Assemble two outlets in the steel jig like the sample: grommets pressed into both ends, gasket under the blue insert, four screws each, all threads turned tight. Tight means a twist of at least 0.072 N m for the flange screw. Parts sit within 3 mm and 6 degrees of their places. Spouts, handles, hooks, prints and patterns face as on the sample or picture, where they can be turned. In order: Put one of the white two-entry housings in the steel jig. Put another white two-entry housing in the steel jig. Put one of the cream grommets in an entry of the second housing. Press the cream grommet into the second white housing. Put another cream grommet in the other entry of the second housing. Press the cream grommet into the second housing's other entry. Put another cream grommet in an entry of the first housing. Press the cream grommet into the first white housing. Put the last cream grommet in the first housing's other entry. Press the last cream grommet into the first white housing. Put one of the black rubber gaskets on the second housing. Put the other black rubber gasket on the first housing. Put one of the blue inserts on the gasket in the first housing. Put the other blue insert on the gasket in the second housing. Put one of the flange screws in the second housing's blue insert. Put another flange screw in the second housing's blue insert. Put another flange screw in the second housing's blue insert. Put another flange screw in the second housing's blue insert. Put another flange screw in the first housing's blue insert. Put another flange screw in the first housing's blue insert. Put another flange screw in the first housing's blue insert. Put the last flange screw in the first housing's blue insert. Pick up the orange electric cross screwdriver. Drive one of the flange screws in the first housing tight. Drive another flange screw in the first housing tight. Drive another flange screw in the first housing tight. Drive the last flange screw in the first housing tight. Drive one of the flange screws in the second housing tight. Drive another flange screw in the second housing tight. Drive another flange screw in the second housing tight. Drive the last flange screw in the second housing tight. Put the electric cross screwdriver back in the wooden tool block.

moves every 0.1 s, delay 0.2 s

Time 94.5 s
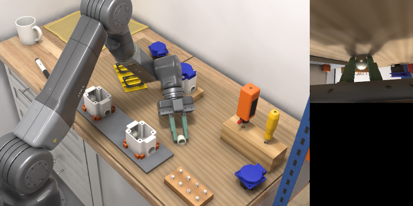C542 R525741479517564425598500521024e473631487

hold
R499499499502500500500
R500499498506500501500
R500499496511500503500
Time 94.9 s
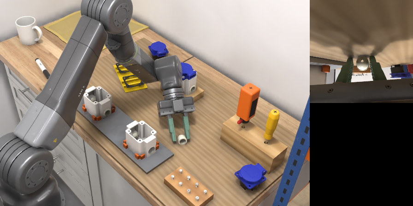C542 R526741479517564425598500521034e473631487

R501498495517500504500
R501498495522500505500
R500498495525500505500
R500499495525500505500
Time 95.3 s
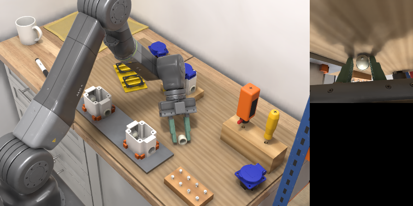C542 R526741478514575436598500521034e473625481

R501500495524500505500
R501500495523500505500
R500499496520500504500
R499499497514500503500
